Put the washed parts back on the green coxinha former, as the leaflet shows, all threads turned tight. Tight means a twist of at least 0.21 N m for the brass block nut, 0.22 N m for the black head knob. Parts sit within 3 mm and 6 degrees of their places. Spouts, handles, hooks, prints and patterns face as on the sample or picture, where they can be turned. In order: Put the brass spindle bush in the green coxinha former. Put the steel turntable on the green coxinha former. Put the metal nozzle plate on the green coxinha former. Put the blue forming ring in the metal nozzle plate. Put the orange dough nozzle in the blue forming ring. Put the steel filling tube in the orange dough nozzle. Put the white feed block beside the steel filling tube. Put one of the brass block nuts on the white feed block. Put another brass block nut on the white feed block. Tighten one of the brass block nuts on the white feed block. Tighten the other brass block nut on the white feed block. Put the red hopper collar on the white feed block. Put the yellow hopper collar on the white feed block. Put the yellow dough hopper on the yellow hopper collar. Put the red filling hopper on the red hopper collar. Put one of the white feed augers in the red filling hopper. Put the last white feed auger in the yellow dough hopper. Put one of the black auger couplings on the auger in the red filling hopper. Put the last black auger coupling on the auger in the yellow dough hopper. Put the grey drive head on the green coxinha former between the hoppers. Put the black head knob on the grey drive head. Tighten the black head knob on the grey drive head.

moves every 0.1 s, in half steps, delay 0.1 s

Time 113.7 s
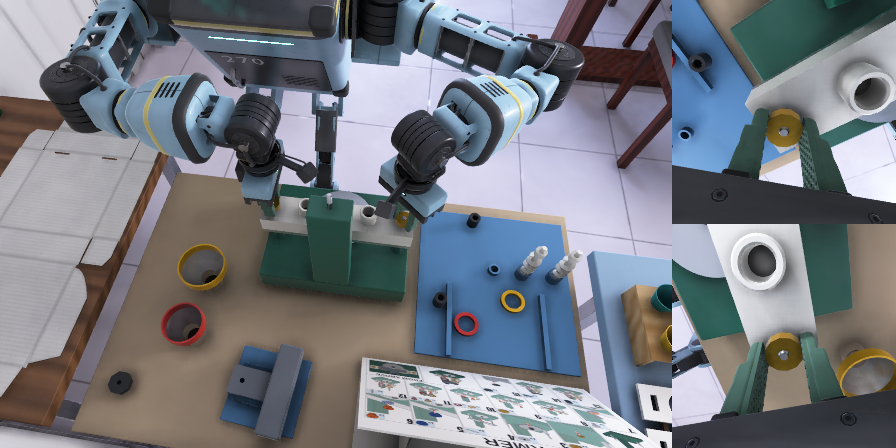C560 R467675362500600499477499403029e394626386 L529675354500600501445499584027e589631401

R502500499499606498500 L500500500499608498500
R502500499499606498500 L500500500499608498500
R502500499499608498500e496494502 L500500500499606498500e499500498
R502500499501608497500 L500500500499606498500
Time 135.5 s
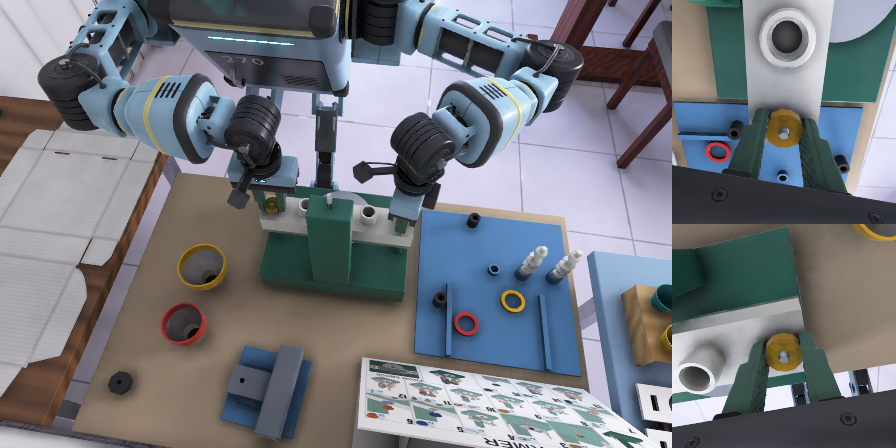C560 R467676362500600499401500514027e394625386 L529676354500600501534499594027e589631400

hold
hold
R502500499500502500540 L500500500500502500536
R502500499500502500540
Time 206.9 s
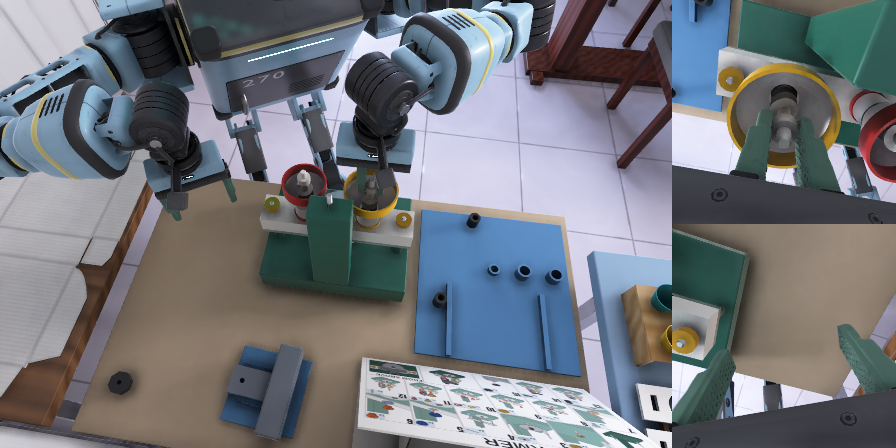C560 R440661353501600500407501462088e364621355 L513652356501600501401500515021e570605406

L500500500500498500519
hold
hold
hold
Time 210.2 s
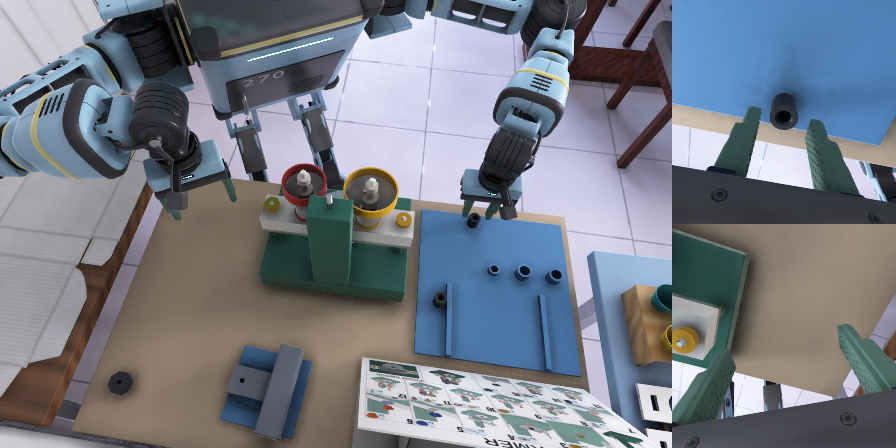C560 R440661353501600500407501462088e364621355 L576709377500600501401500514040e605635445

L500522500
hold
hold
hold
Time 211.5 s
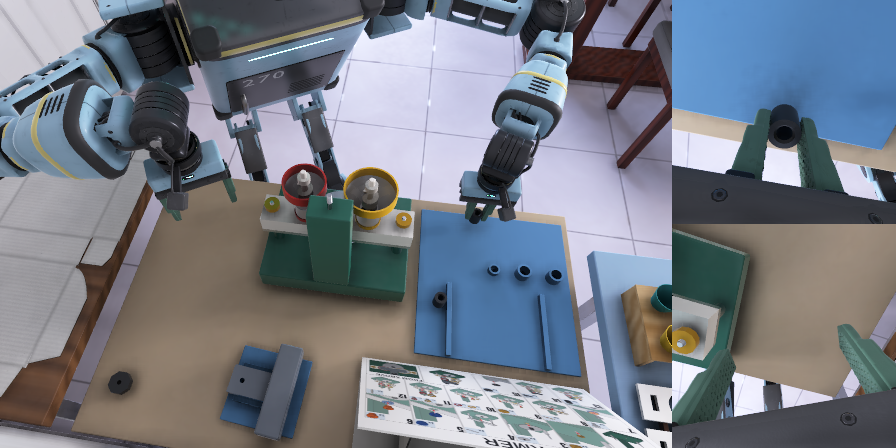C560 R440661353501600500407501462088e364621355 L575708377500600500401500514024e605635446

L439426511e496466486
L428428512
L424430511
L424432511
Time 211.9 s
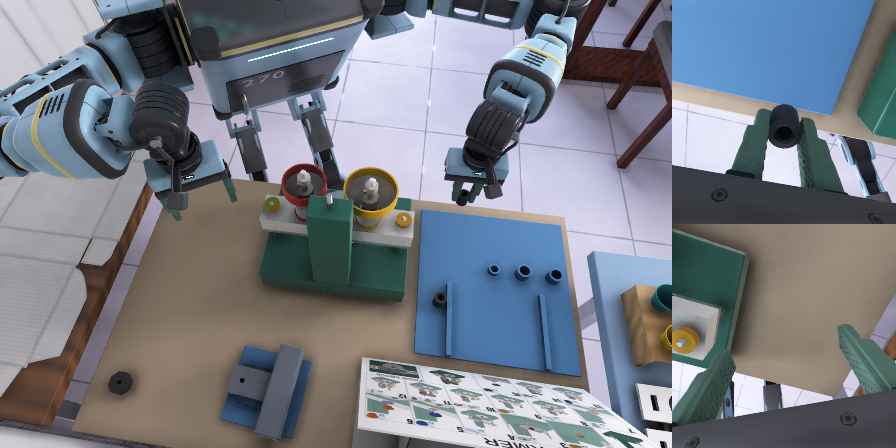C560 R440662353501600500407501462088e364621355 L563692379500600500401500514024e605629444

L423432510
L423432505
L422432503e469456453
L423432501
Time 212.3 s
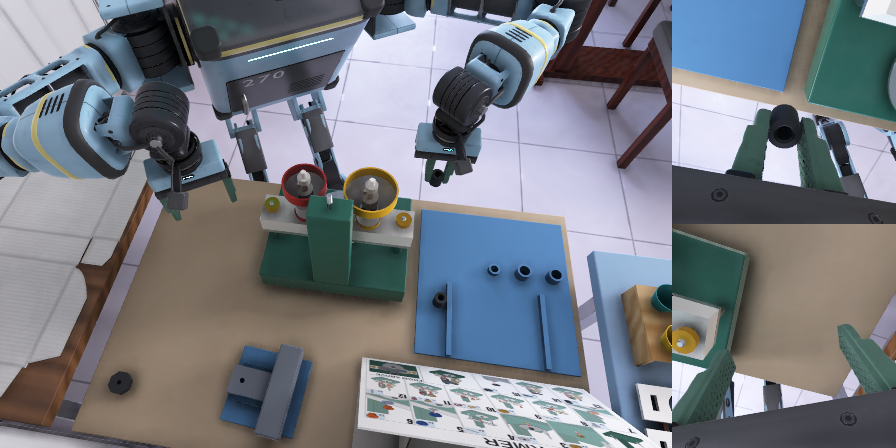C560 R440661353501600500407501462088e364621355 L546677381500600500401500514024e601622435

L424432498
L422434494
L421434491
L421436486
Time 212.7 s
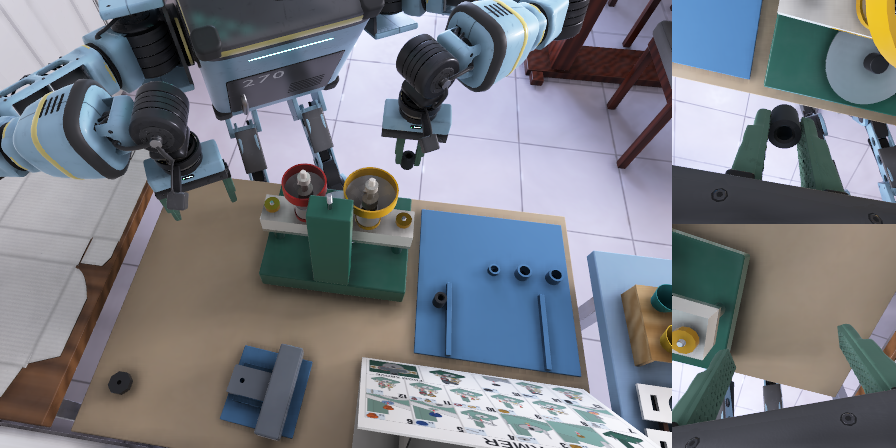C560 R440661353501600500407501462088e364621355 L530662381500600500401500514024e593613425

L421438482e438452452
L420442476e431454453
L418448470e424462452
L416454462e421470453
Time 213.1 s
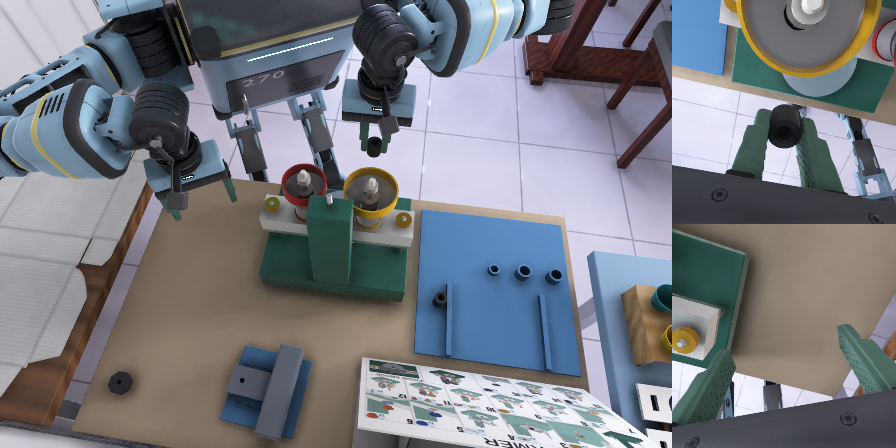C560 R440661353501600500407501462088e364621355 L513649376501600501401500514024e579603414

L416460458e413472455
L420468456500500500500e412478459
L424478456e418486466
L437490459e430494473
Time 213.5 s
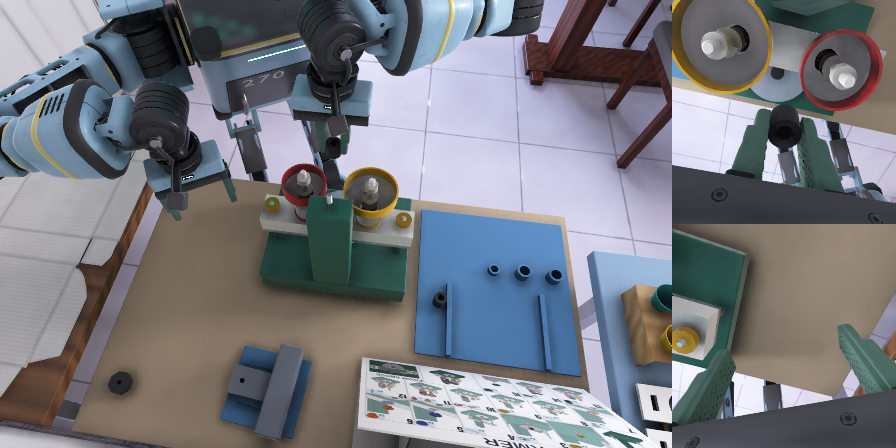C560 R440661353501600500407501462088e364621355 L495640368501600501401501514024e561597404

L453504467500500500500e449502480
L472510478e467504487
hold
hold
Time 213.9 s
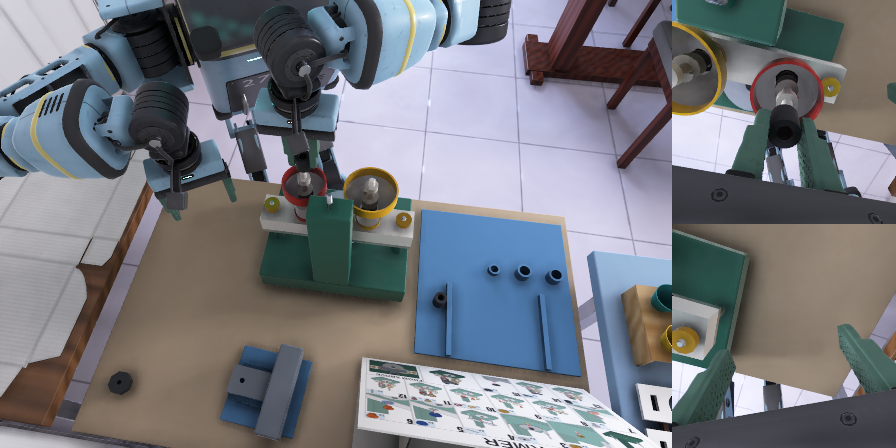C560 R440661353501600500407501462088e364621355 L484640360501600502401501514024e549597399

hold
L500500500
L500502500
L500506500
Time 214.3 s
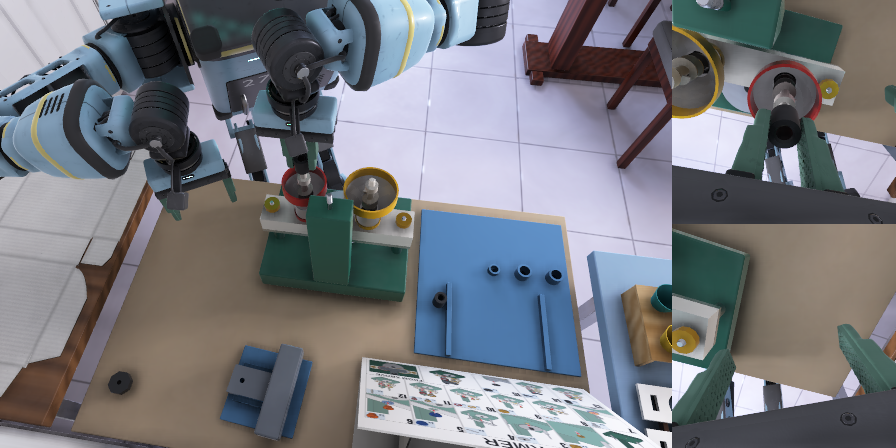C560 R440661353501600500407501462088e364621355 L484640360501600501401500514024e549597399

L500510500499500503500
L500512500
L500510500
L500510500
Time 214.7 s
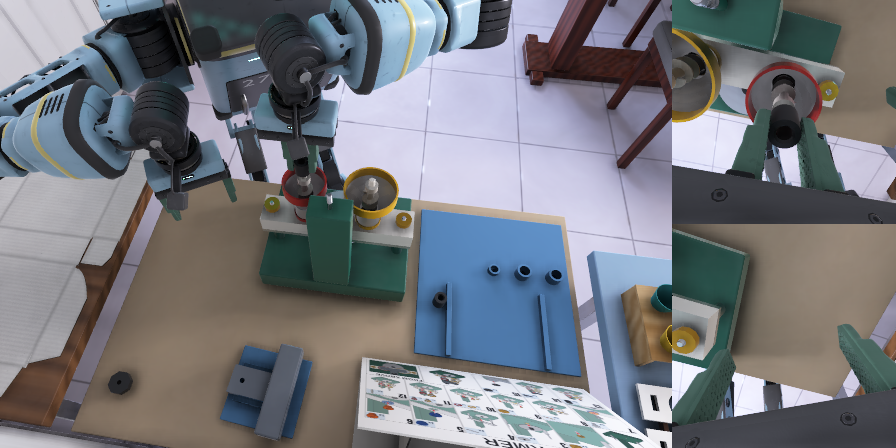C560 R440661353501600500407501462088e364621355 L484642360499600501401499514024e550598399

L500512500
L500512500
L500510500
L500510500
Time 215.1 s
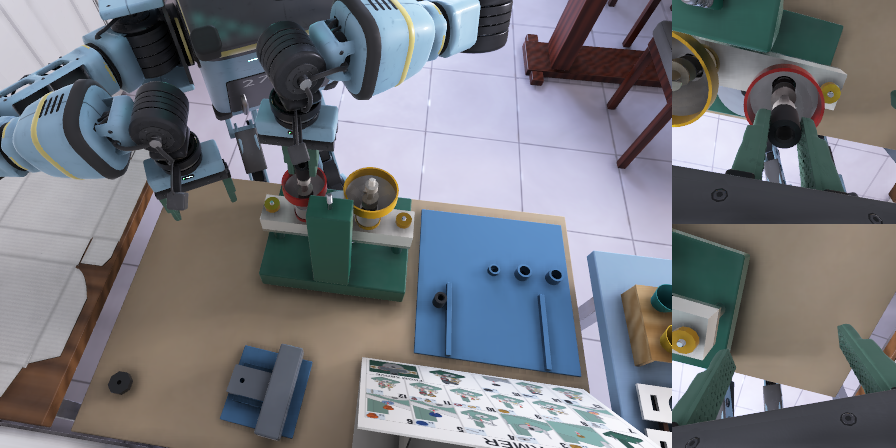C560 R440661353501600500407501462088e364621355 L484645360500600501401499514024e551599398

L500510500
L500510500
L500510500
L500500500
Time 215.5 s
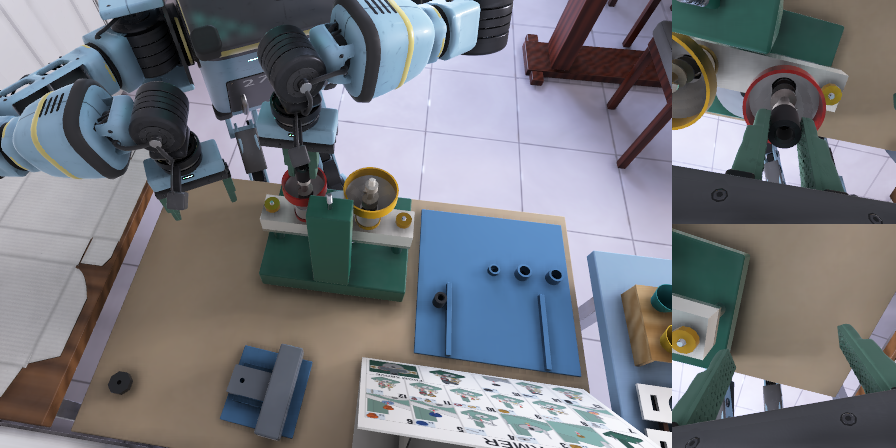C560 R440661353501600500407501462088e364621355 L484646360500600500401500514024e551600398

hold
hold
hold
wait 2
L500500500500500500516
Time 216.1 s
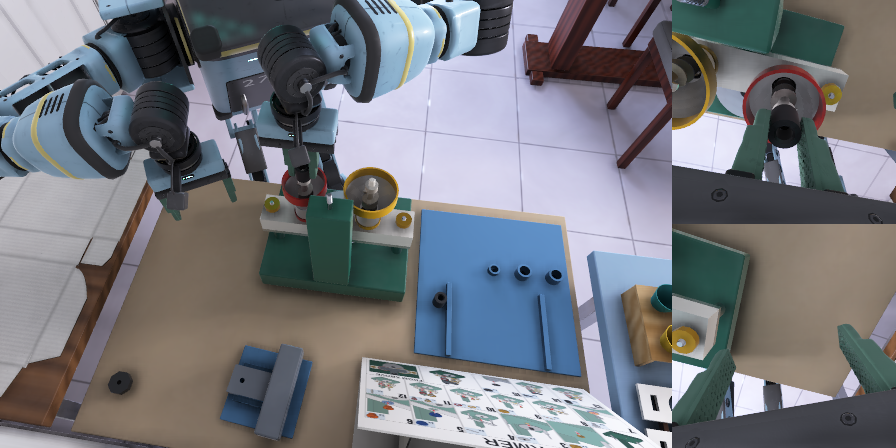C560 R440661353501600500407501462088e364621355 L484646360500600501401499514024e551600398

hold
hold
hold
L500494500
L500472500
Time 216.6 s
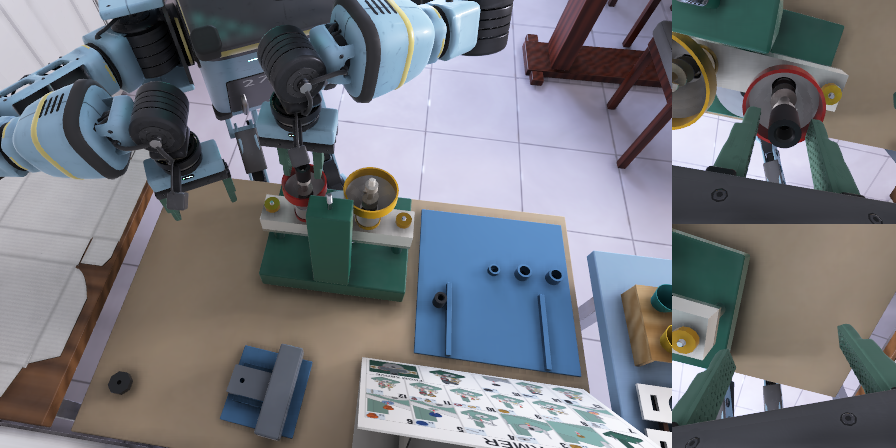C560 R440661353501600500407501462088e364621355 L484646360500600501401499514040e551600398

L505452497500496500500
L527440487500484500500
L550444474500472500500
L570458465500466500500
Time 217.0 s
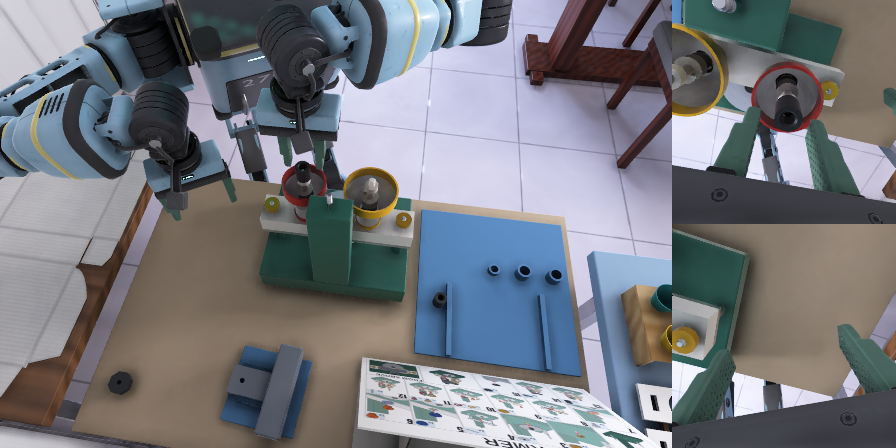C560 R440661353501600500407501462088e364621355 L487637359500600501400499509040e551597399

L580476458500464500500e531488519
L584496454499462498500
L583512455499464498500
L580532458500464500500
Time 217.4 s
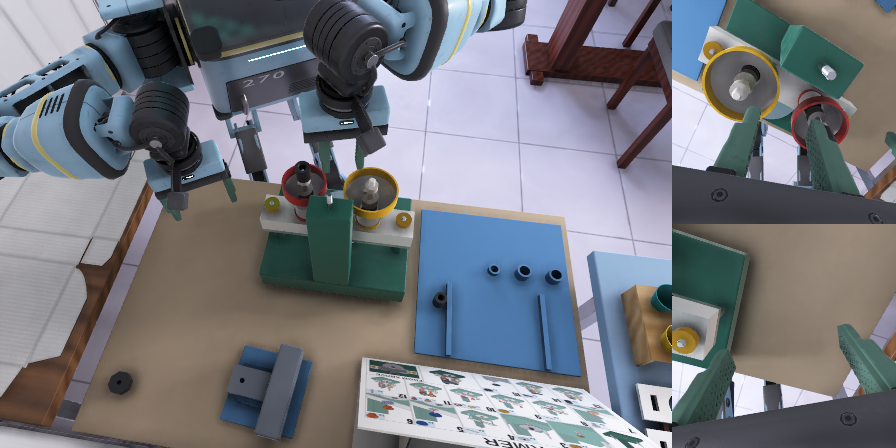C560 R440662353501600500407501462088e364621355 L503631351500600500401500483040e557594403

L576544460500464500500
L573554462500464500500
L567558464500464500500
L562566467500464500500e522526501
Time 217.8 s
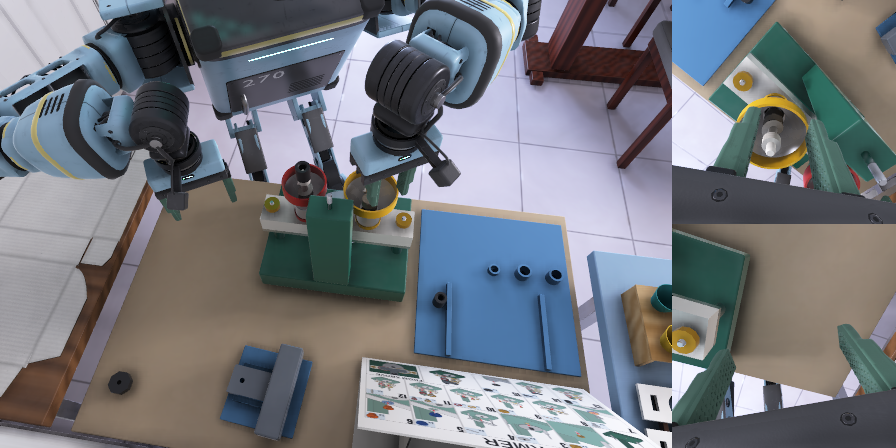C560 R440661353501600500407501462088e364621355 L519640342499600501410500457040e564600404

L558570468499464498500
L556574474499464498500
L553578477500464500500
L548580480500462500500
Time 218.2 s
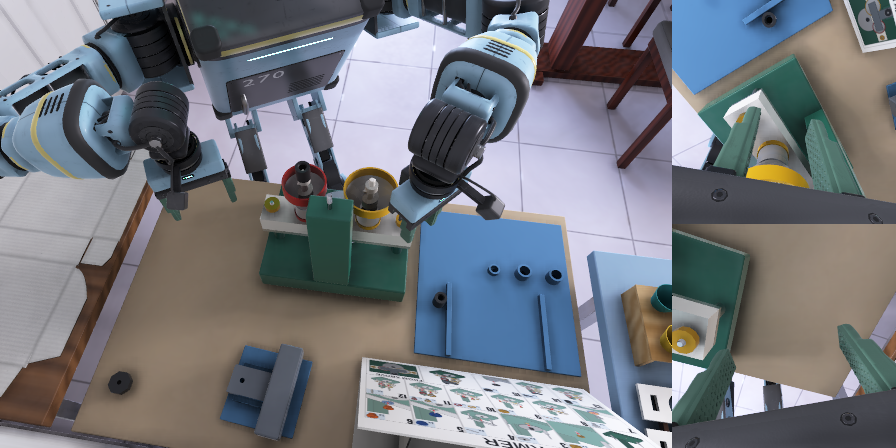C560 R440661353501600500407501462088e364621355 L532655336500600501424500435040e568607403

L544582481500462500500
L541586483500464500500e511536499
L539588484500464500500e510538498
L534588488499464498500
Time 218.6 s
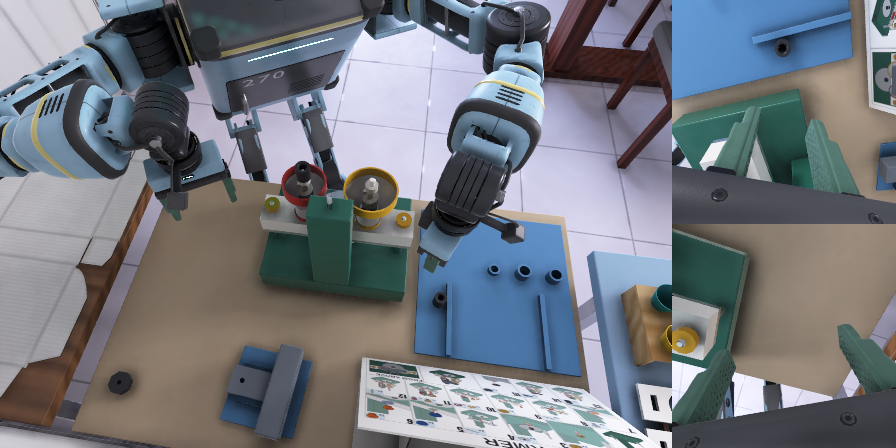C560 R440662353501600500407501462088e364622355 L542673332500600501445501416040e571616403

L531590490499464498500
L525590493498466501500
L519588493498468501500
L514576496500470500500e494534496
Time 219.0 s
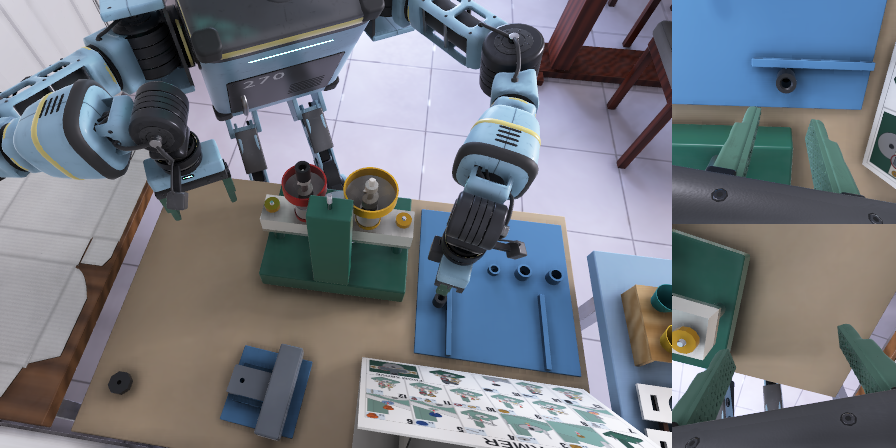C560 R440661353501600500407501462088e364622355 L549692330500600501469501405040e573626402

L505558497500478500500
L502528499
L498510501500496500500
L500498500
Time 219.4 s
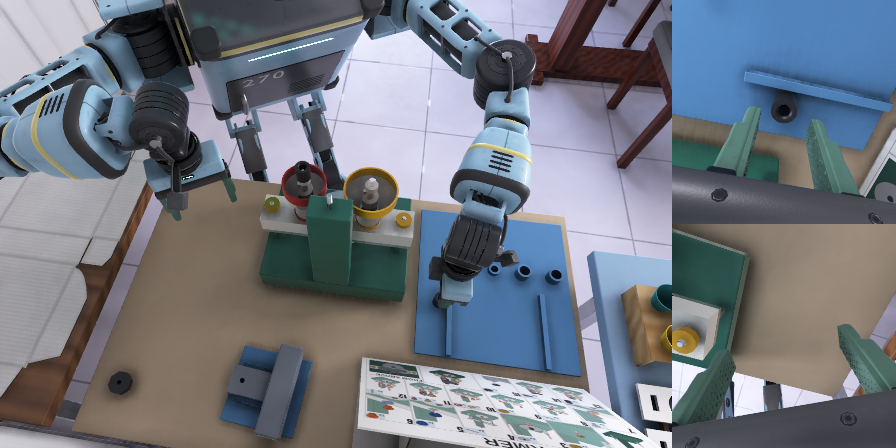C560 R440662353501600500407501462088e364621355 L551705329500600501485501401040e571632401

hold
hold
L500524500499502498500
L499546498
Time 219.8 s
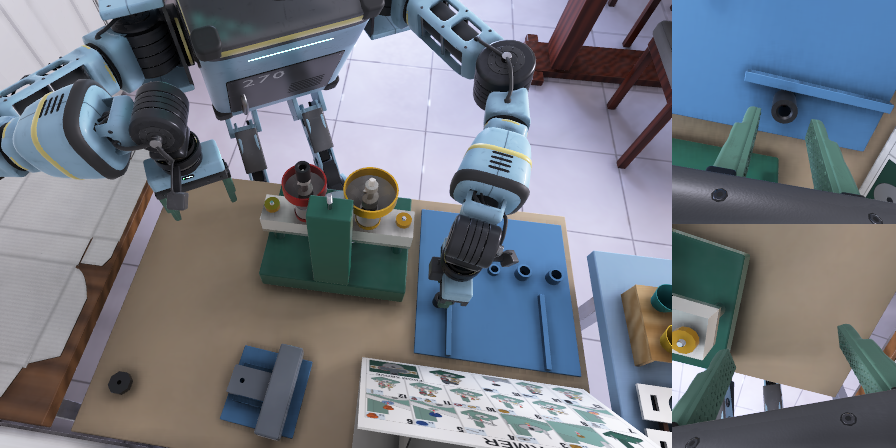C560 R440661353501600500407501462088e364621355 L551705329500600500486500401040e571632401

L499550498
L500538500
L501522502
hold
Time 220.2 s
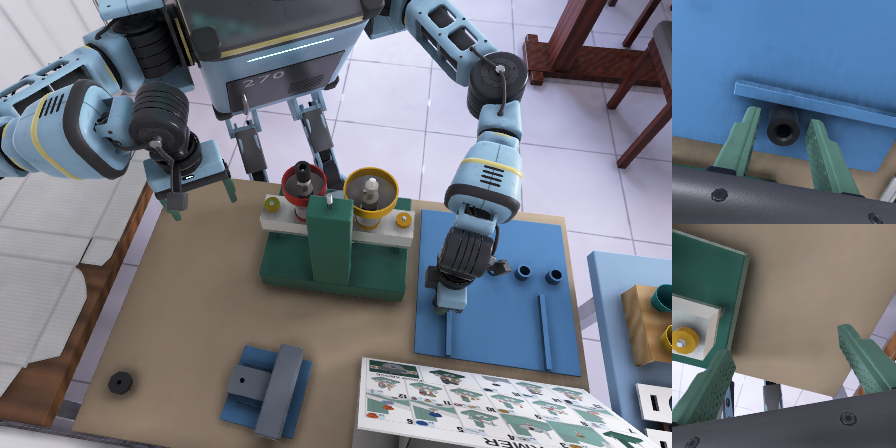C560 R440661353501600500407501462088e364621355 L551714329500600501485501401040e570638401

hold
L499500498500500500460
hold
hold
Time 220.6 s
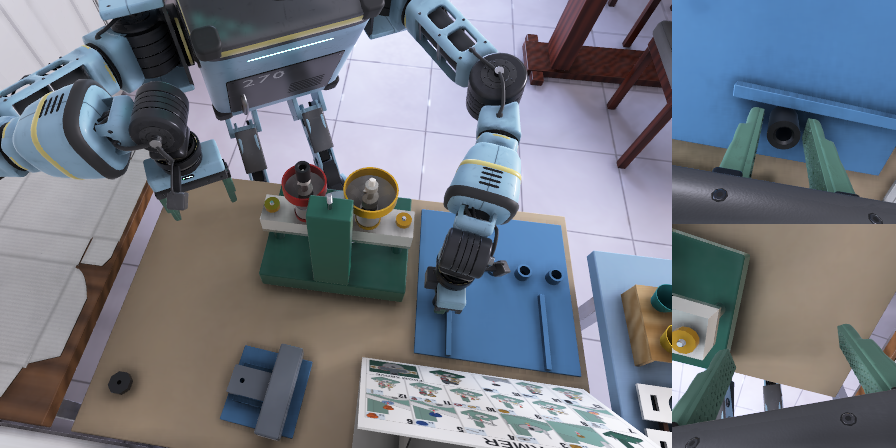C560 R440661353501600500407501462088e364621355 L551714329501600500485500401028e570638401

hold
L500496500
L500476500
L500452500500502500500
L498426501500518500500e510458502
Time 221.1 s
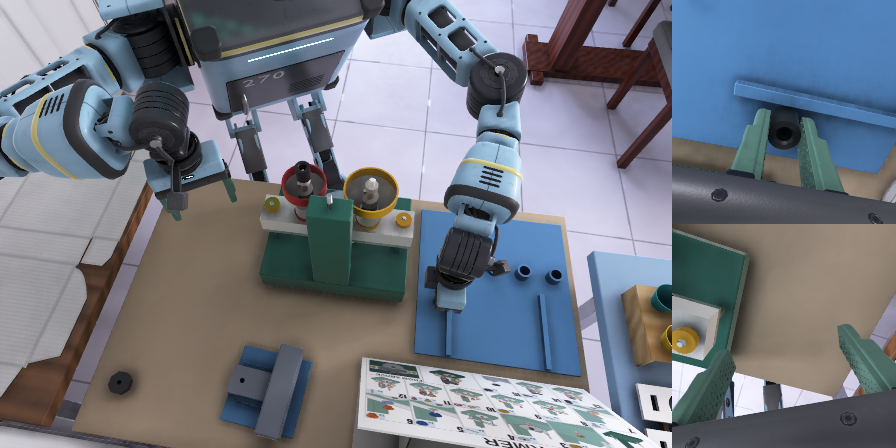C560 R440662353501600500407501462088e364622355 L550713329501600500485500401024e570637401

L498412501502536499500e506446504
L496400500502546499500
L489396501500550500500
L484394503500552500500
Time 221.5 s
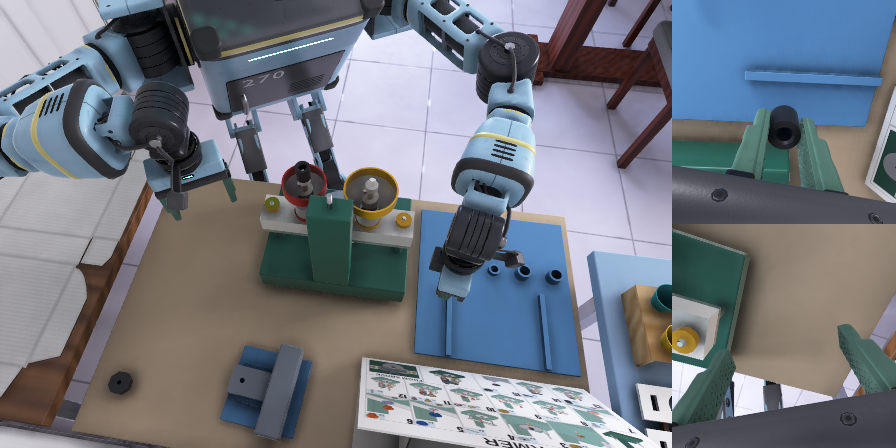C560 R440661353501600500407501462088e364621355 L550695329501600500464501407024e572627402

L481396507502552499500
L475398514502550499500e494446507
L470402521501550502500e498446510
L463406529501552502500e499450512
